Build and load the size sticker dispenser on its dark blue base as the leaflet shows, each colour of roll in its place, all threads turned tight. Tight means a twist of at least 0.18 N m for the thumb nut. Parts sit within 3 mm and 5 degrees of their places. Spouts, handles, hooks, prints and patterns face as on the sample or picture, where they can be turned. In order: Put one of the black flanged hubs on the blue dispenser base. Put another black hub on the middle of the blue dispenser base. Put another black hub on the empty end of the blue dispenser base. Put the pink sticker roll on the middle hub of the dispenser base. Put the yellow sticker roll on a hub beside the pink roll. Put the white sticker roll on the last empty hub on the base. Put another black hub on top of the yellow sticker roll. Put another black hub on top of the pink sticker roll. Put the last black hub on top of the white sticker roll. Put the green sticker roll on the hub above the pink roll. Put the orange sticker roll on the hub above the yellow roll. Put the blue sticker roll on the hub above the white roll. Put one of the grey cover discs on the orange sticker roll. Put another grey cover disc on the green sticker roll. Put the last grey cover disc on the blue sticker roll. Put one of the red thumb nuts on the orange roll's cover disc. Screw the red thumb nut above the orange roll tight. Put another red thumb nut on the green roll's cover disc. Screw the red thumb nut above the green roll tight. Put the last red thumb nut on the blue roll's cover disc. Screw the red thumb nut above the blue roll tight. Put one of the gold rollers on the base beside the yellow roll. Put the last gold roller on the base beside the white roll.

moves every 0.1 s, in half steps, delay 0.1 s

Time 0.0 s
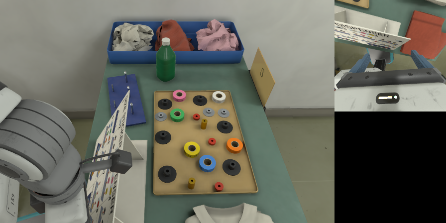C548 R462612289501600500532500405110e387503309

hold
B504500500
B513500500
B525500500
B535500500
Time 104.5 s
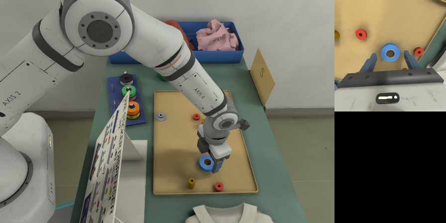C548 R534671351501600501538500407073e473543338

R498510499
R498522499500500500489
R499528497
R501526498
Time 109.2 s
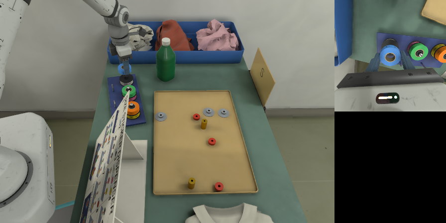C548 R456659451500600501540501409053e426536389

R500534500
R500528500
R500524500
R500522500
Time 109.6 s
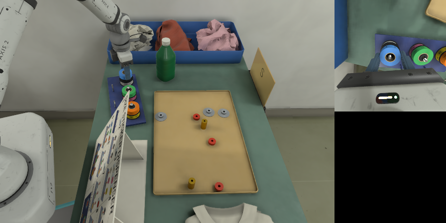C548 R456665451500600501540501409053e428540392

R500516500
R498510499
R500504500
R500502500
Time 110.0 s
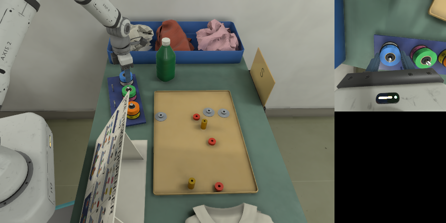C548 R456668451500600501540501409053e429542393

hold
hold
R500502500500498500515
hold
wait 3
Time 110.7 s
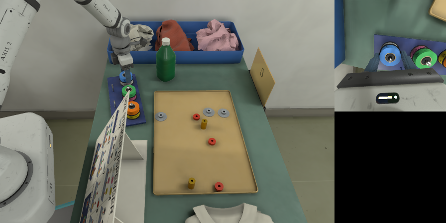C548 R456669451500600501541501409061e429542393

R500498500
R500492500
R500482500
R501462498
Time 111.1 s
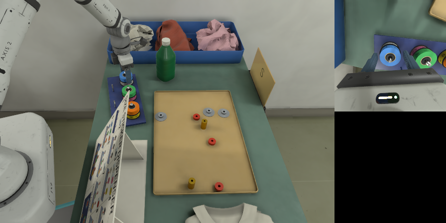C548 R456668451500600501541501409068e429542393

R501442498500502500500
R511438485
R527450465500502500500
R545474443500502500500
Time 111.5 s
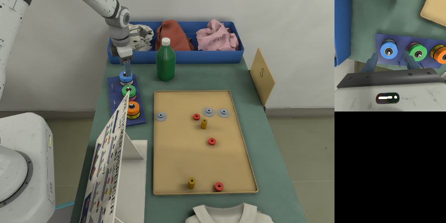C548 R458657449501600501540501409068e427536389

R559496426500504500500
R565512415498504499486
R569520413497504501500
R569522413500504500475
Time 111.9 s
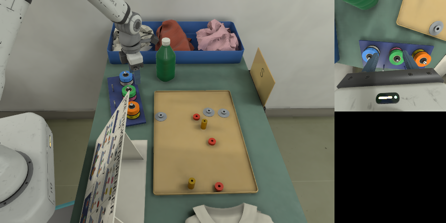C548 R470657434501600501538501408060e432532381

R569524413500506500500
R569526413500506500491
R568530415
R562534421498504499500
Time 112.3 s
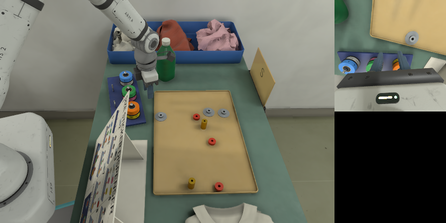C548 R482661419500600501535501406038e442532374

R555538430498504499500
R539538449
R523534472
R509522489
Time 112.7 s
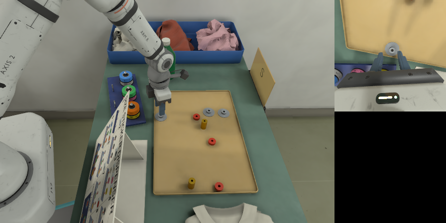C548 R494670404500600501533501406038e451535369

hold
hold
hold
hold
hold
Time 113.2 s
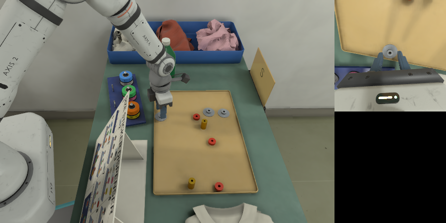C548 R494672403500600500533500406038e453537369

R500510500
R500520500500500500489
R500528500
R500524500
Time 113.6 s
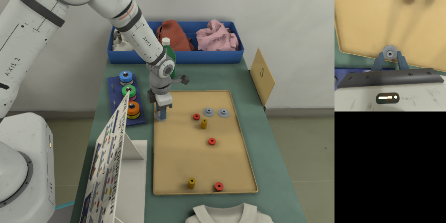C548 R494674403500600500533500406034e454538370

R500516500
hold
hold
R500502500500500500487
hold
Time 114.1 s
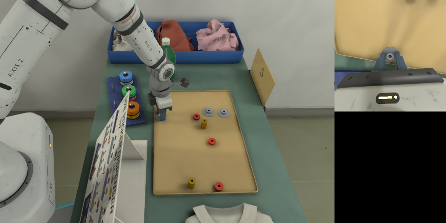C548 R495677403500600500533500406027e455541371

hold
hold
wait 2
R500490500500500500495
R498476499
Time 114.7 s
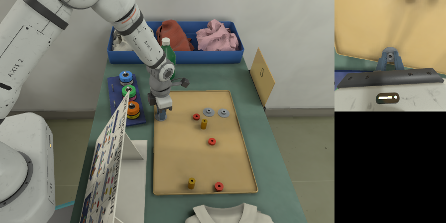C548 R495677403500600501533500406018e455541371

R493450500
R481432501
R460422502
R437424505500502500500
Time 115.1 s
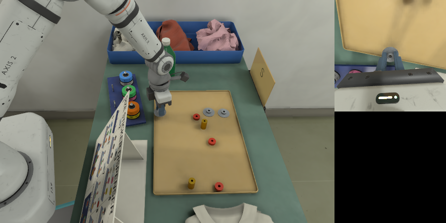C548 R493668403501600501533500406018e451535368

R415436506
R406454506
R414476505
R428494504
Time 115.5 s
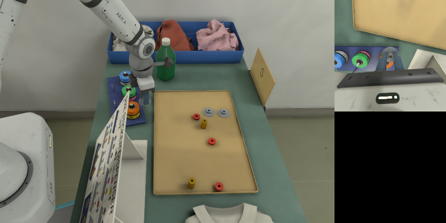C548 R478656404501600501532500405018e438523364

R456510504
R478520501
R496516500
hold
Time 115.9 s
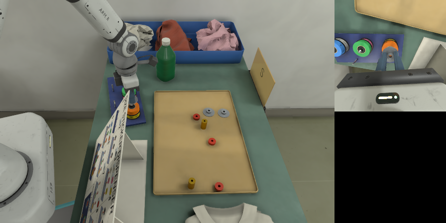C548 R467656405501600501532500405018e433521366

hold
R500506500
R500514500
R499518502496500500500
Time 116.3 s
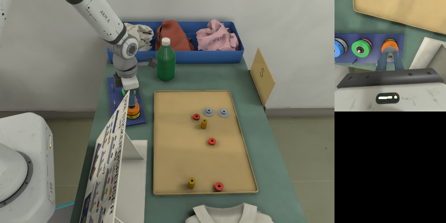C548 R467658405500600501532501405018e433522366

R499516502492500498500
R499514502492500498500
R501512503493500496500
R501510503
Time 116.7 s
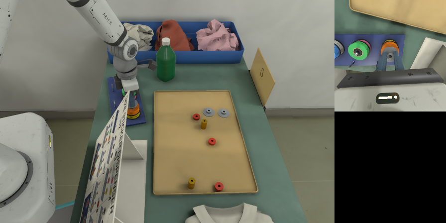C548 R467661405501600497532497405018e434524369

R499512502500500500500
R499514502507500504500
R500514500513500505500
hold
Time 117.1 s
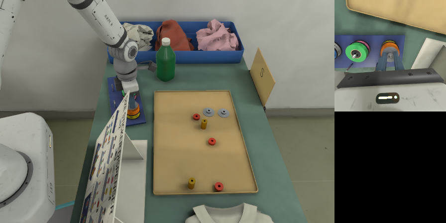C548 R467664405501600496532496405018e435526371

hold
hold
R500500500500500500515
hold
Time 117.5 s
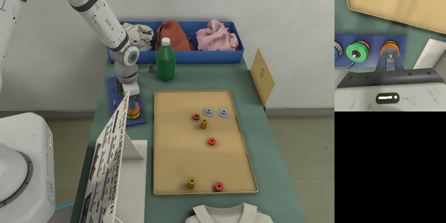C548 R467664405500600500532500405018e436526370

hold
hold
hold
R500490500
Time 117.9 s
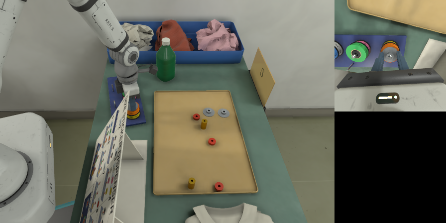C548 R467664405500600500532500405033e436526370

R501476498
R507458500
R521450500500498500500
R549458503500496500500
